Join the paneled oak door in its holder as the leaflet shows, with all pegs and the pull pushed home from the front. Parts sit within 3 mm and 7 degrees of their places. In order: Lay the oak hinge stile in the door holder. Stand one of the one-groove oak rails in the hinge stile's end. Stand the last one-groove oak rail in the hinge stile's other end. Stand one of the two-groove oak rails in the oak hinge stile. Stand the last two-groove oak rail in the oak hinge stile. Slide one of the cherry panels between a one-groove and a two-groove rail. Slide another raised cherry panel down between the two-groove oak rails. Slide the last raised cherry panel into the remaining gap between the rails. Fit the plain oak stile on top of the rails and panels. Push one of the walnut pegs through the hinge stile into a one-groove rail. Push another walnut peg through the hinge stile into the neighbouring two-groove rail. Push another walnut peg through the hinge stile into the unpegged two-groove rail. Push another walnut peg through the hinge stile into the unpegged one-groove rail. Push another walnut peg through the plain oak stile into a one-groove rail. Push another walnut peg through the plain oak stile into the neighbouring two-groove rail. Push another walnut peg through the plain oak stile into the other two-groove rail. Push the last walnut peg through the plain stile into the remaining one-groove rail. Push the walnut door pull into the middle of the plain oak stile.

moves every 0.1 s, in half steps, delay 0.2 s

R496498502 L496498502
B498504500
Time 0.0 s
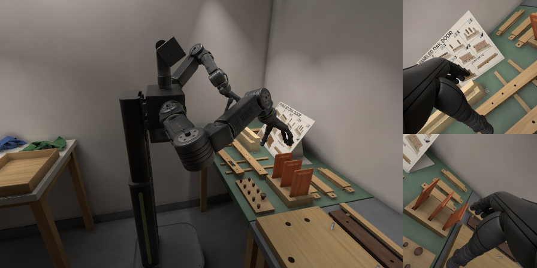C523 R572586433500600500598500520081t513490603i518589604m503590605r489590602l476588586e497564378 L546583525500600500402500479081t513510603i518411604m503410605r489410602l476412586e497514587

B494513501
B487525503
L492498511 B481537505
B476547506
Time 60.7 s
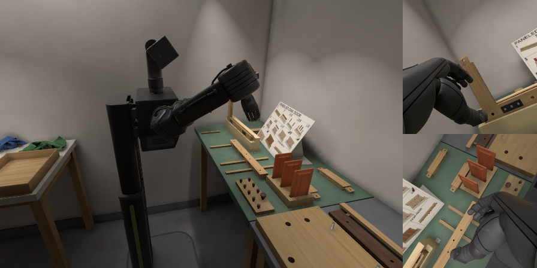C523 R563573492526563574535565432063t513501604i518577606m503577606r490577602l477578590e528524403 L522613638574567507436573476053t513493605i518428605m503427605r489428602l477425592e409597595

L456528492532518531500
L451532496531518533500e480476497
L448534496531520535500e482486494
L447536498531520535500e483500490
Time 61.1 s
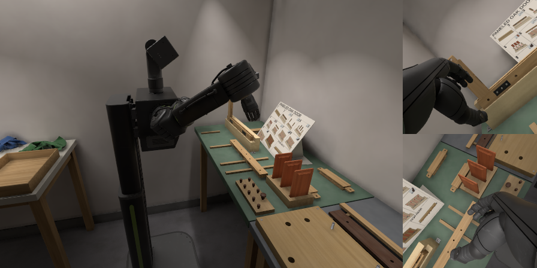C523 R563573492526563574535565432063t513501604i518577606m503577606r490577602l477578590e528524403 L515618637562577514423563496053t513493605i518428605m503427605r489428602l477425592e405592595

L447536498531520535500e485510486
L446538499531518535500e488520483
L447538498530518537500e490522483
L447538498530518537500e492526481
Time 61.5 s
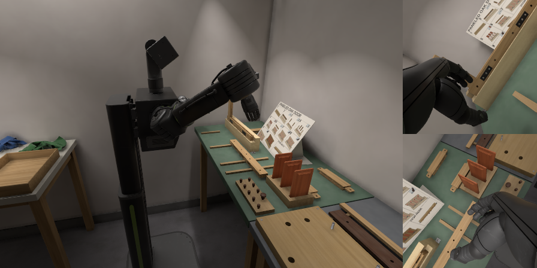C523 R563573492526563574535565432063t513501604i518577606m503577606r490577602l477578590e528524403 L506624637548585522412546515053t513493605i518428605m503427605r489428602l477425592e402593593

L447538498530518537500e491516486
L443538500530518537500e492520484
L440536503530518537500e490510487
L437534508527518537500e492514487
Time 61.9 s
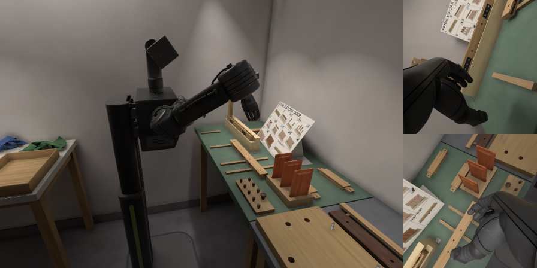C523 R563573492526563574535565432063t513501604i518577606m503577606r490577602l477578590e528524403 L496631637533589533408523531053t513493605i518428605m503427605r489428602l477425592e401597590

L432532511525518541500e494508491
L429532515523518542500e497512490
L429530515523518542500e495502494
L431530516522516541500e494498495
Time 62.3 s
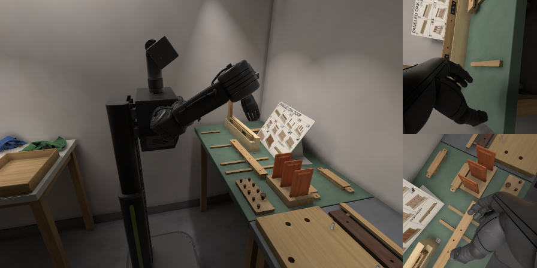C523 R563573492526563574535565432063t513501604i518577606m503577606r490577602l477578590e528524403 L485637640517589543409497542053t513493605i518428605m503427605r489428602l477425592e399599587

L430530517522516541500e495502494
L428530516521516543500e492498494
L426532515522516544500
L426532515522516544500
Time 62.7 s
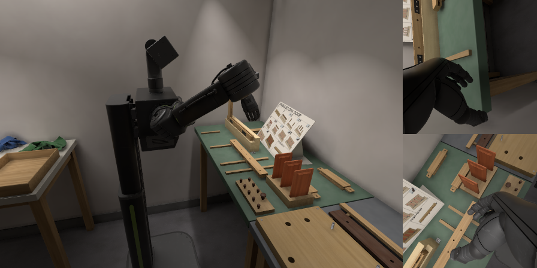C523 R563573492526563574535565432063t513501604i518577606m503577606r490577602l477578590e528524404 L473642643501585553417471548053t513493605i518428605m503427605r489428602l477425592e398600586

L428532516523516542500
L439526515519514534500
L453520510514512528500
L471510506510506517500
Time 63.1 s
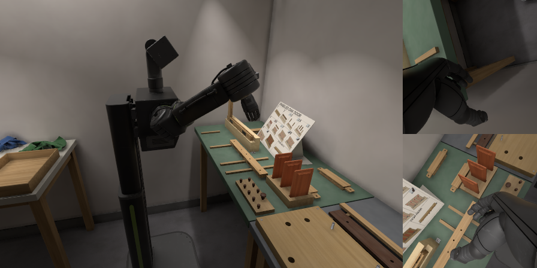C523 R563573492526563574535565432063t513501604i518577606m503577606r490577602l477578590e528524403 L460648647487575565433445550053t513493605i518428605m503427605r489428602l477425592e396597586

L484504501
hold
hold
hold
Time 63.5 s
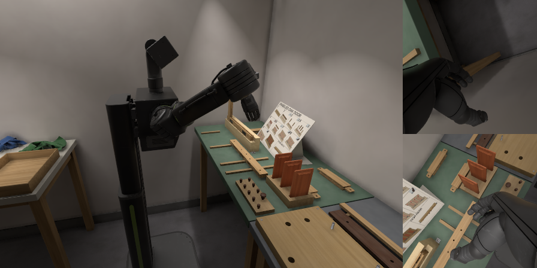C523 R563573492526563574535565432063t513501604i518577606m503577606r490577602l477578590e528524404 L458649647484572567437440550053t513493605i518428605m503427605r489428602l477425592e395595585

hold
R498492496 L500490497
R498478496e500482500 L500478497e500478503
R500462497e500464500 L500460497e500460503
R498446499e499448502 L498444499e500446503
R497436498e499444502 L498436499e500444503
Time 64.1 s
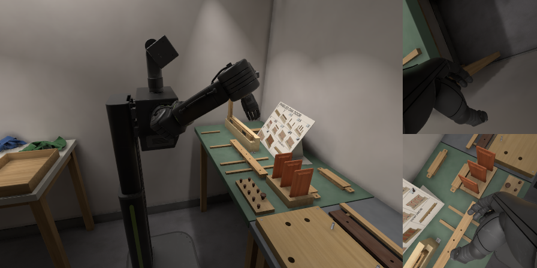C523 R563570492526563574535565432063t513501604i518577606m503577606r490577602l477578590e528522403 L458646647484572567437440549053t513493605i518428605m503427605r489428602l477425592e395593585

R497438498e499444502 L498438499e502446501
R498438496e500444500 L498438496e500444500
R500442497e500444500 L498442496e500444500
R500442497e500446500 L500442497e502444501
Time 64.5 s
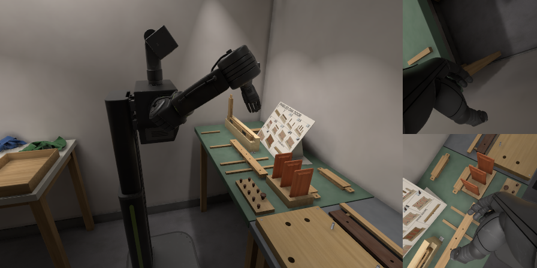C523 R563560492526563573535565432063t513501604i518577606m503577606r490577602l477578590e527513404 L458636647484572567437440549053t513493605i518428605m503427605r489428602l477425592e395584586

R498446496e500446500 L498444499e502446501
R497444498e500446500 L498444499e502446501
R497446498e502446501 L497446498e502446501
R498446496e502446501 L498446496e500446500
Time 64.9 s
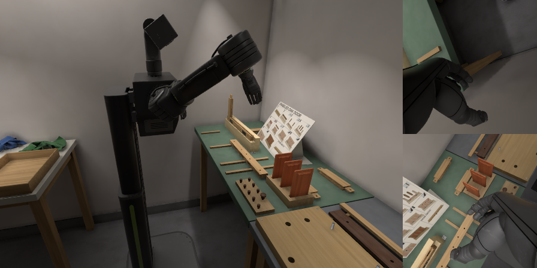C523 R563551492526563574535565432063t513501604i518577606m503577606r490577602l477578590e527504403 L458627647484572567437440549053t513493605i518428605m503427605r489428602l477425592e395575586

R498446496e502446501 L498444496e502444501
R498450496e502446501 L500448497e502446501
R500460497e503450502 L500458497e502450501
R500476497
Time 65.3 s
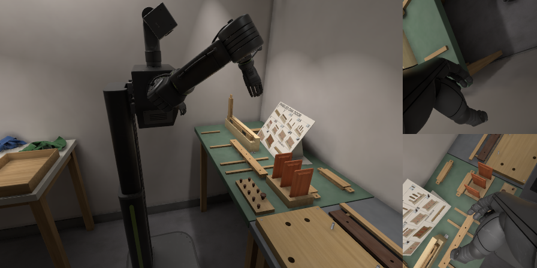C523 R563542492526563574535565432063t513501604i518577606m503577606r490577602l477578590e528495403 L458618647484572567437440549053t513493605i518428605m503427605r489428602l477425592e395566586

L498488499
hold
hold
hold
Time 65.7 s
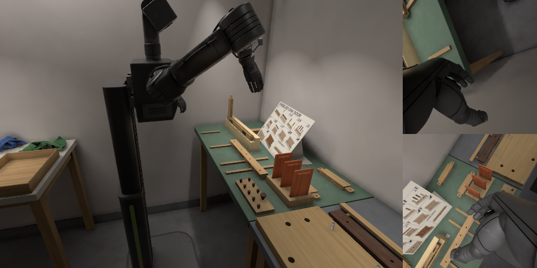C523 R563539492526563574535565432063t513501604i518577606m503577606r490577602l477578590e528491404 L458616647484572567437440549053t513493605i518428605m503427605r489428602l477425592e395562586

hold
B500501494
B499503482
B499505468
R497498498 B498506456
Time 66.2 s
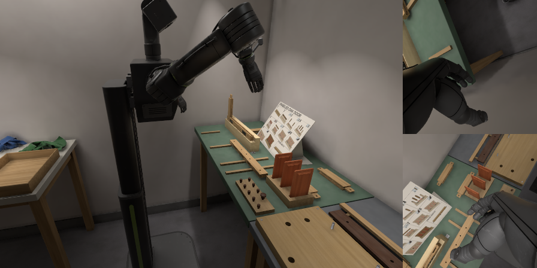C523 R563539489529563573533565431063t513501604i518577606m503577606r490577602l477578590e526491402 L463615647486572568439440552053t513493605i518428605m503427605r489428602l477425592e397562587

B498508445
B498510435
B498511428
B497511424
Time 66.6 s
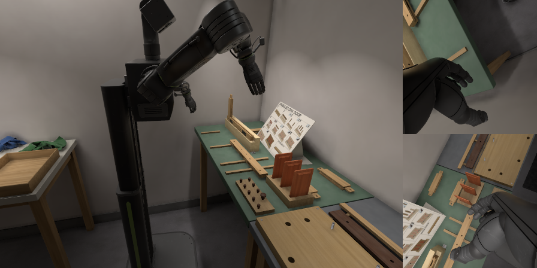C523 R562539474539563568523565427063t513501604i518577606m503577606r490577602l477578590e512491393 L485615645496572569447440560053t513493605i518428605m503427605r489428602l477425592e413562595

B497511423
B498511424
B498511428
B498510435
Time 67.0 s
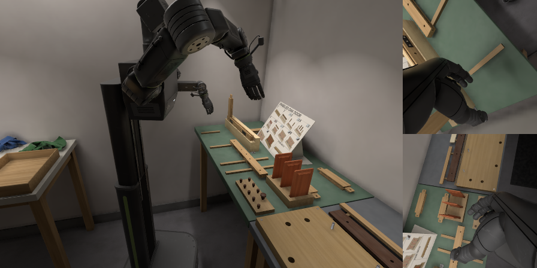C523 R556539451553563558506565424063t513501604i518577606m503577606r490577602l477578590e489491383 L519615635511572568461440570053t513493605i518428605m503427605r489428602l477425592e437562603

B498508444
B498507455
B499505468
B499503482
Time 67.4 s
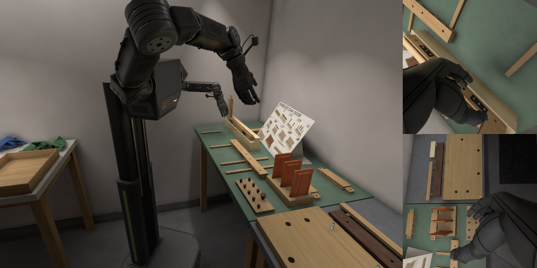C523 R548539436562563548493565424063t513501604i518577606m503577606r490577602l477578590e471491380 L543615623523572565474440576053t513493605i518428605m503427605r489428602l477425592e457562605

B502502494
B508506499
B518512501
B528520501
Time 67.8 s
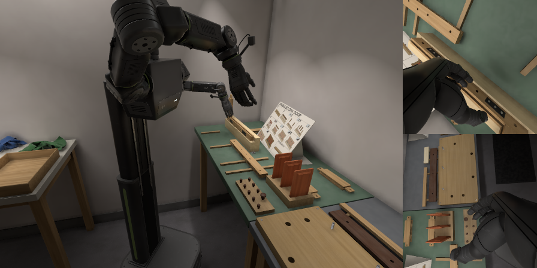C523 R547539433563562546491565424063t513501604i518577606m503577606r490577602l477578590e469491380 L548615621525572565476440576053t513493605i518428605m503427605r489428602l477425592e462562605

B537527501
B544532500
B550535500
B553538500
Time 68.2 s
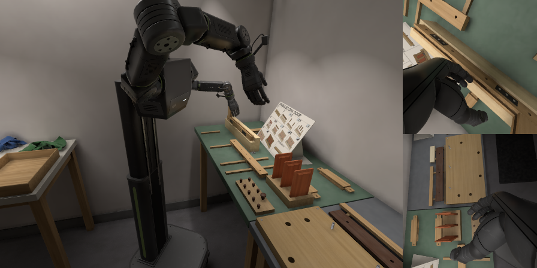C523 R564539438563562546491565424063t513501604i518577606m503577606r490577602l477578590e486491385 L565615626525572565476440576053t513493605i518428605m503427605r489428602l477425592e479562610

B554539500
B553538500
B550535500
B544532500
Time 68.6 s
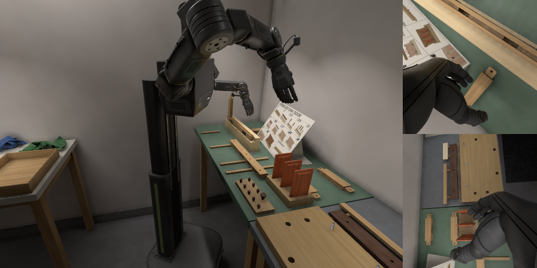C523 R595539447563563546491565424063t513501604i518577606m503577606r490577602l477578590e513491392 L596616634525572564476440576053t513493605i518428605m503427605r489428602l477425592e506562618

B538527500
B529521500
B520514501
B509506500
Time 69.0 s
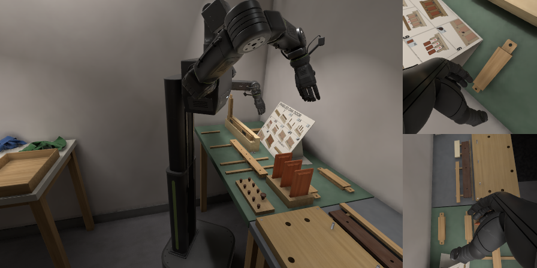C523 R612539451563563546491565424063t513501604i518577606m503577606r490577602l477578590e531491397 L613616639524572564476440576053t513493605i518428605m503427605r489428602l477425592e524562623

hold
hold
hold
hold
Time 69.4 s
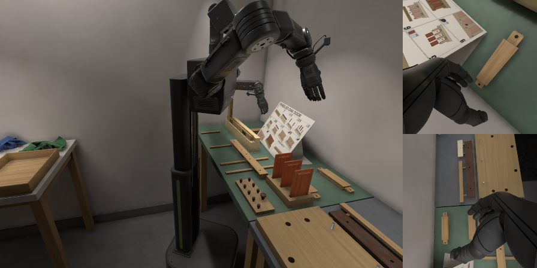C523 R613539451563562546491565424063t513501604i518577606m503577606r490577602l477578590e534491398 L614615639525572565476440576053t513493605i518428605m503427605r489428602l477425592e527562624

hold
hold
hold
hold
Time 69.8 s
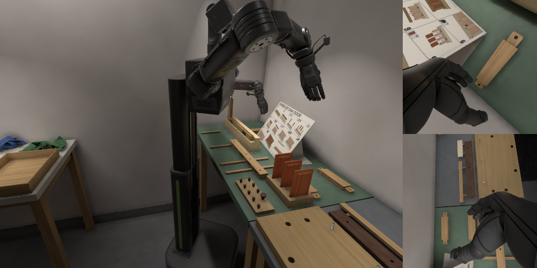C523 R614539452563563546491565424063t513501604i518577606m503577606r490577602l477578590e535491399 L615616640525572564476440576053t513493605i518428605m503427605r489428602l477425592e528562624

hold
hold
hold
hold
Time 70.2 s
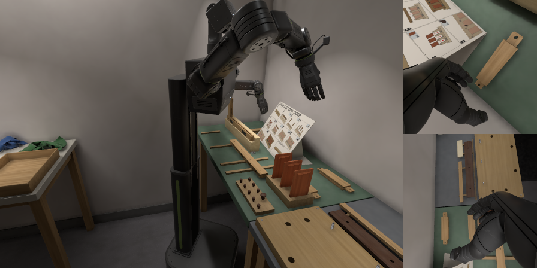C523 R613539452563562546491565424063t513501604i518577606m503577606r490577602l477578590e535491398 L614615639525572565476440576053t513493605i518428605m503427605r489428602l477425592e528562624

L500508497495498504500
L499516494488498506500
L502530491480496510500
L504542491474494515500
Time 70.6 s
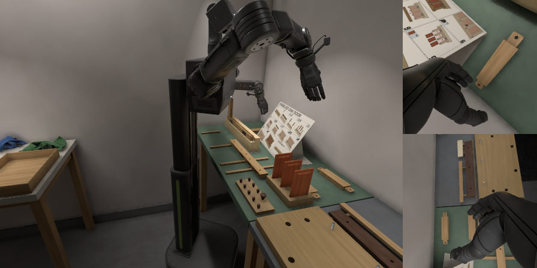C523 R614539452563563546491565424063t513501604i518577606m503577606r490577602l477578590e535491398 L615617639523574563476442578053t513493605i518428605m503427605r489428602l477425592e529562624

L508552489467494518500
L510558487464492521500
L511562486462492521500
L509562484462492521500e574500498
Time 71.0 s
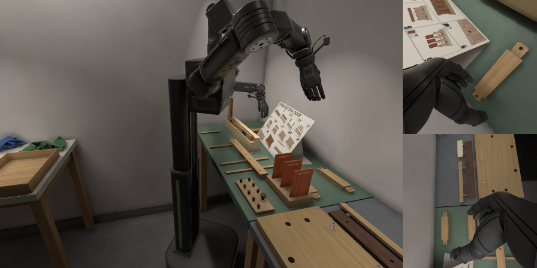C523 R614539452563563546491565424063t513501604i518577606m503577606r490577602l477578590e535491398 L616627637512587548479455587053t513493605i518428605m503427605r489428602l477425592e536563624

L508562486462492521500e578492496
L506560489464492518500e582492494
L505558496472494514500e575504486
L503552500481496508500e559516481
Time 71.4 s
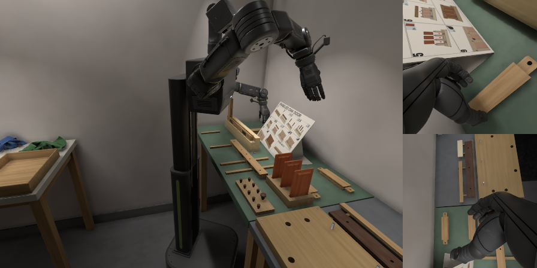C523 R614539452563563546491565424063t513501604i518577606m503577606r490577602l477578590e535491398 L617637634500595530480470593053t513493605i518428605m503427605r489428602l477425592e549563624

L502544501
L497534500
L496520499
hold
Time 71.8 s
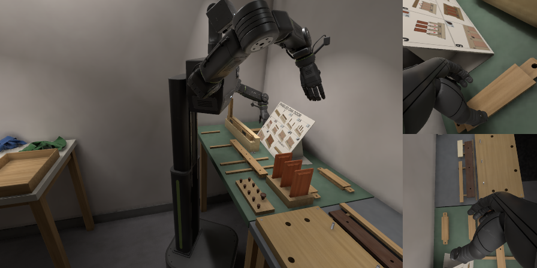C523 R614539452563563546491565424063t513501604i518577606m503577606r490577602l477578590e535491398 L618645634496597522479477595053t513493605i518428605m503427605r489428602l477425592e557565621

L497502498500500500500
L498498499
hold
hold
